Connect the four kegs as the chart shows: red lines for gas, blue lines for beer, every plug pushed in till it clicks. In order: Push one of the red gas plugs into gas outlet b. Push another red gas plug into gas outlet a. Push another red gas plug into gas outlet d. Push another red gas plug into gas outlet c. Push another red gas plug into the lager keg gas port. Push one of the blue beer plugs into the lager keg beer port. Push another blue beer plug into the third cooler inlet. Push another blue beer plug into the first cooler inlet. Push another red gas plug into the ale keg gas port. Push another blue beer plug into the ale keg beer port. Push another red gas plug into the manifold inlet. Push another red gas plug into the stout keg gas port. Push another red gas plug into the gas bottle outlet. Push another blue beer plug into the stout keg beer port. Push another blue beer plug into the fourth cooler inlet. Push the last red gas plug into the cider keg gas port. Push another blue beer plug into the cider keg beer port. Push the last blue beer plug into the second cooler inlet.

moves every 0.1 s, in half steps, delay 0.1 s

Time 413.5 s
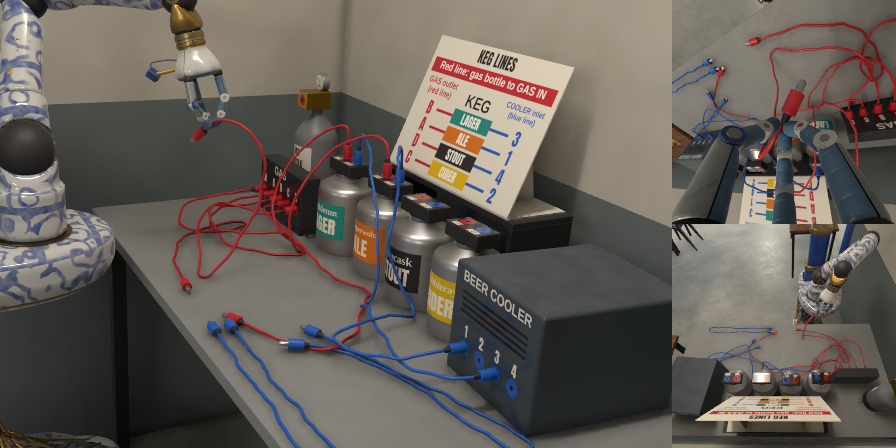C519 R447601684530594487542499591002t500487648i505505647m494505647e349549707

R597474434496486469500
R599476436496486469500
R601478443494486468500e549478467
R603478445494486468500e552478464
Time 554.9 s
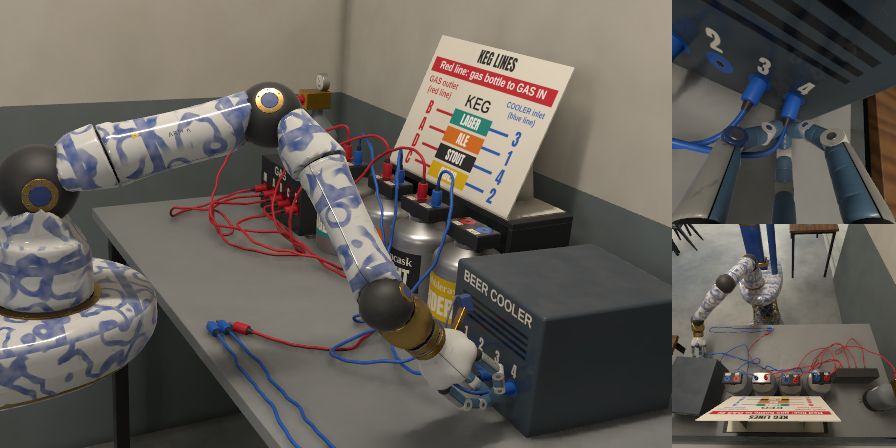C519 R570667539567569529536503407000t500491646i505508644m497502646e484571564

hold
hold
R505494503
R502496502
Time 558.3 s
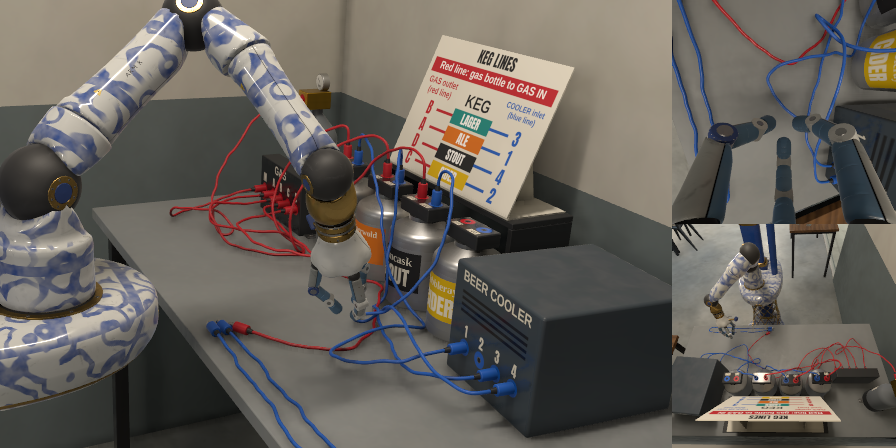C519 R517646568518594530598483492022t500481646i517510646m484509646e450540589

R413504588496412520500e469498524
R410504590502416519500e469500520
R408506592506422520500e471502521
R411512586509432518500e475504522
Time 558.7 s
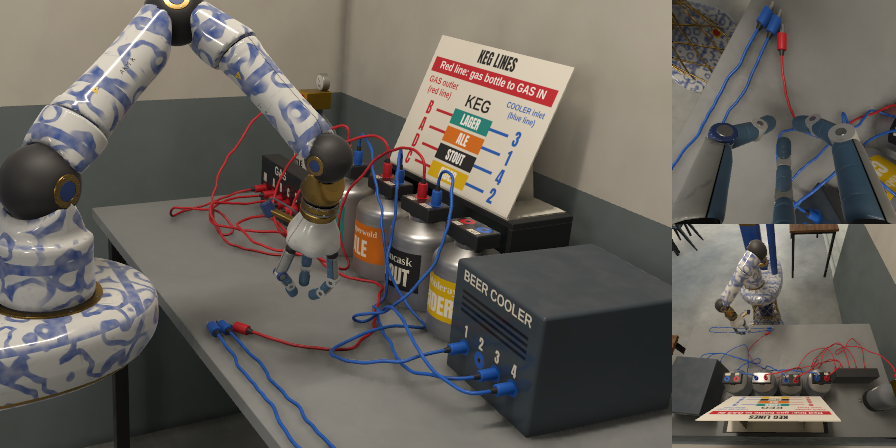C519 R496647588485596525581497559022t500481646i517510646m484509646e443540594

R427526571509450514500e485512522
R447540551506468509500e498522522
R472540527505484505500e507524518
R490532510
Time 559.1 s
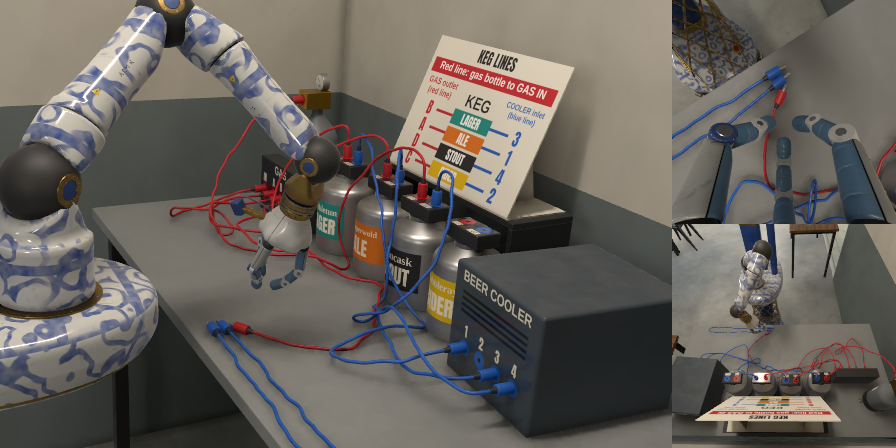C519 R480652602467592521554500584022t500481646i517510646m484509646e439542599

R498518502
hold
hold
hold
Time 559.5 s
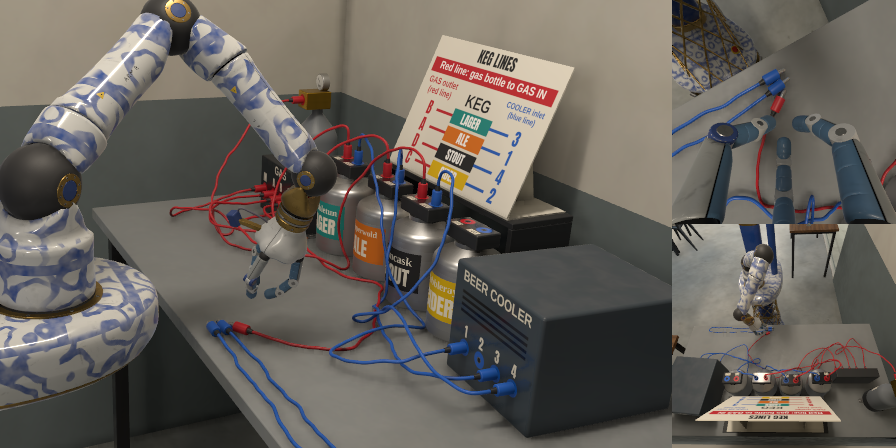C519 R478657604465591521552500586022t500481646i517510646m484509646e440544600

R500512498
R501526496
R501546496
R501560496500498502500
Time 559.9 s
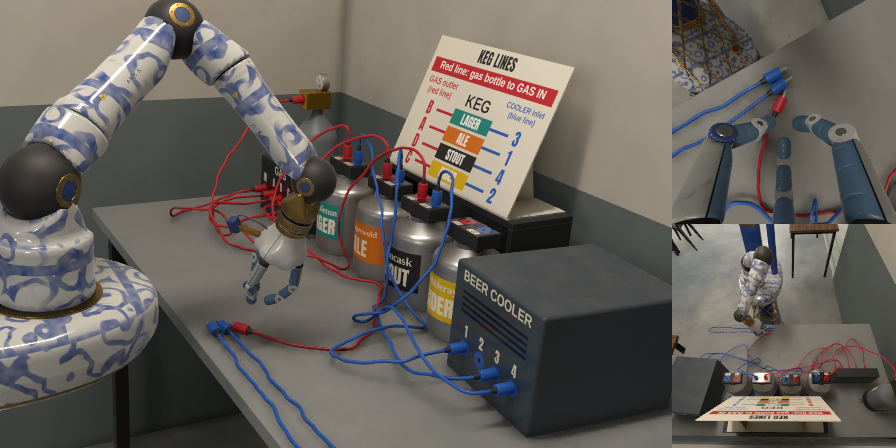C519 R478660603465591521552500586022t500481646i517510646m484509646e442546601

R501562496
R500554498e518538514
R498540498
R498530500
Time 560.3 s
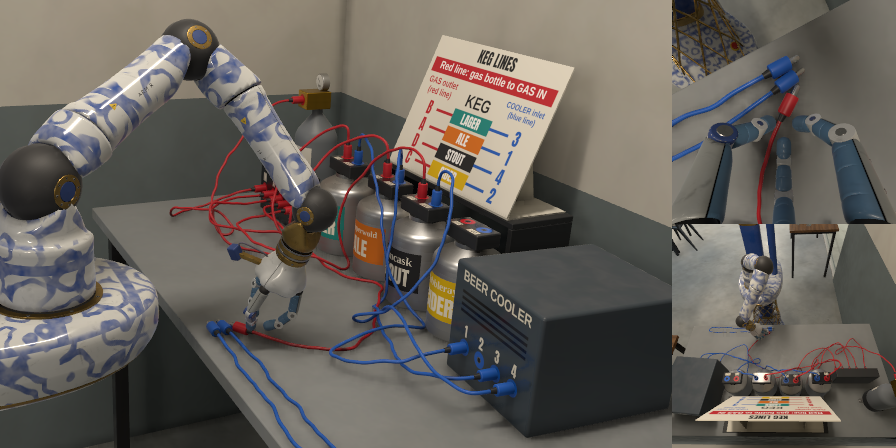C519 R478673603464591520551501586022t500481646i517510646m484509646e447554603

R500522500500500498500
R502518498
R500512500
R498510500m495501503
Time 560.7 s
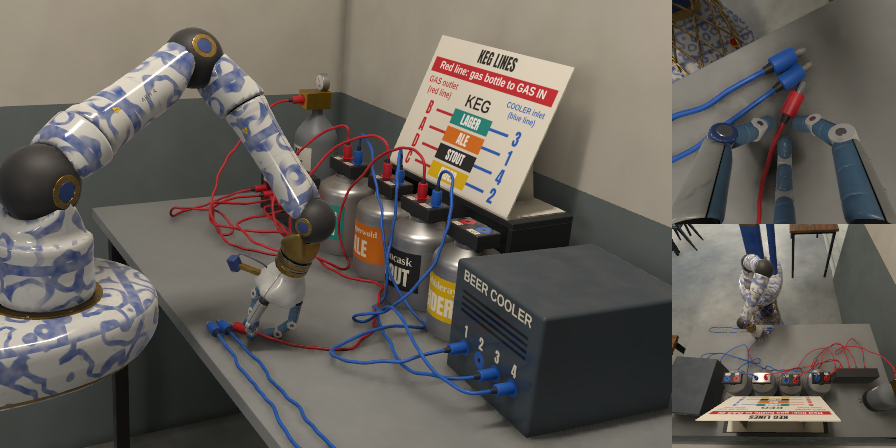C519 R479677602465591521551500586019t500481646i517510646m488508644e449558604

Rm493502504
Rm492502504
R498510502m491502505
Rt500500501m489503506
Rt500502501i499499501m493501505
Rt500504500i497498500m498499503
R496510501t500505500i496497500m499499503
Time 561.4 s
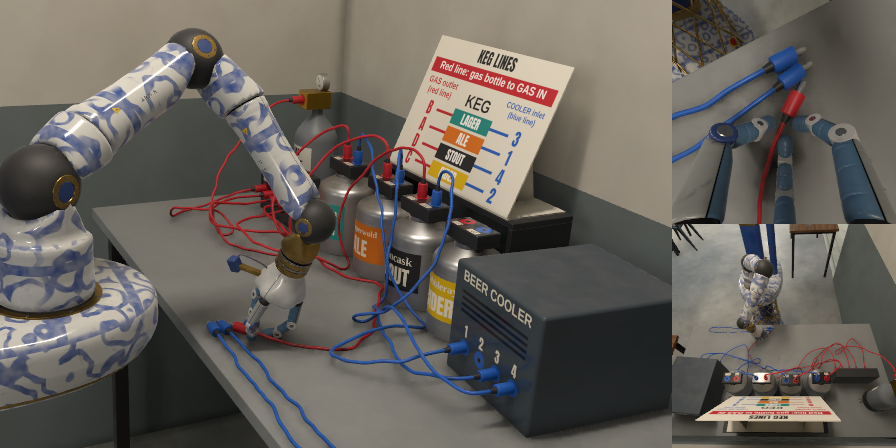C519 R479677602465591520551500586018t500481647i516510646m489508644e449558604

Rt500506500i495497500m500498502
Rt500505500m500498502
Rt500505500i496497500m500498502
Rt500505500i495497500m501498502
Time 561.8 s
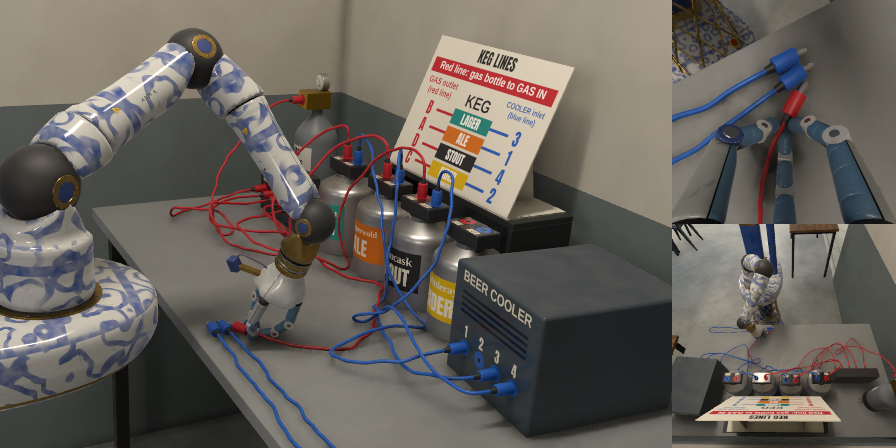C519 R479677602465591520551501586009t500486647i512507647m492506645e449558604

Rt500506500i495497500m502497501
Rt500507499i495497499m498499500
Rt500502499i494496499m498499500
Ri494495499
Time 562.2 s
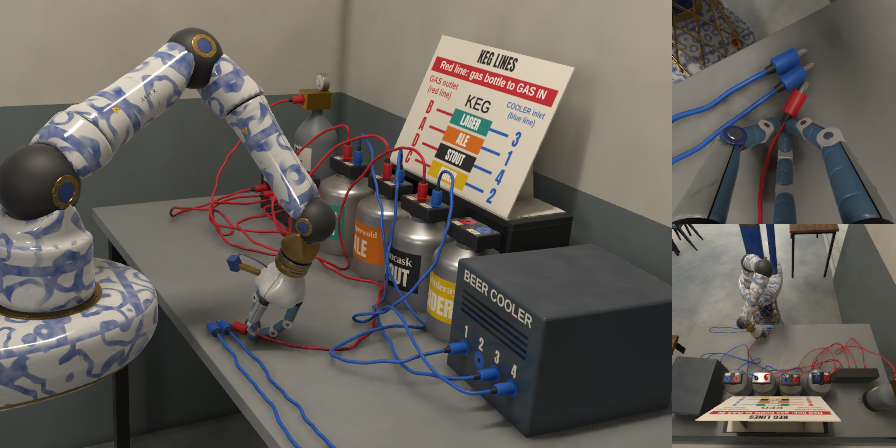C519 R479676602465591520551501586006t500487648i509506648m493506647e449558604

Ri493495498
Ri493495498
Rt500506497i493495495m502497498
Rt500510496i489493492m507495496
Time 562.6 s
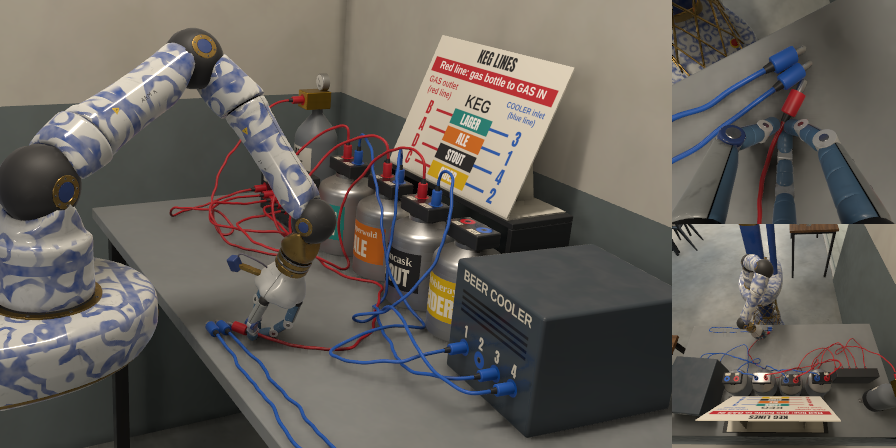C519 R479677602465591520551501586005t500486648i506505649m493506646e449558604

Rt500512495i486491490m510493494
Rt500512495
R499502504
R499490504
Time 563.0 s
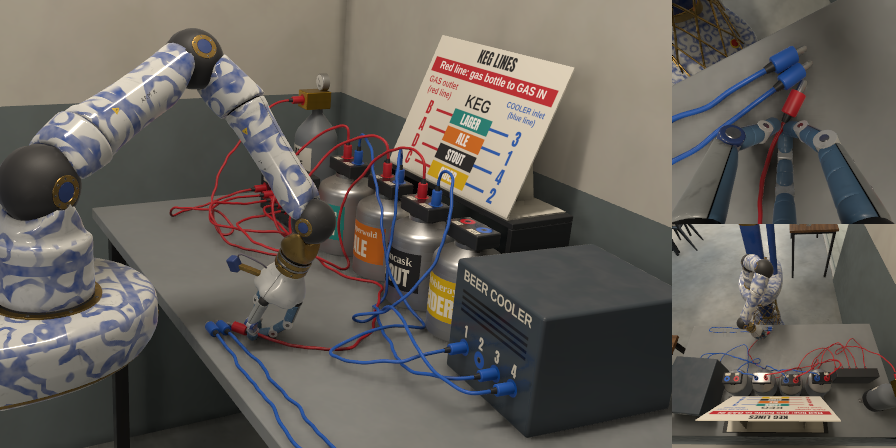C519 R479677602464591520551501586003t500487647i504505647m494505645e449558604

R502466500
R505444497t500510496i490491493m507494496e479464492
R507430495500500500500t500507497i493493495m504496497e476460489
R509430494t500508497i492493495m505495497e478460485
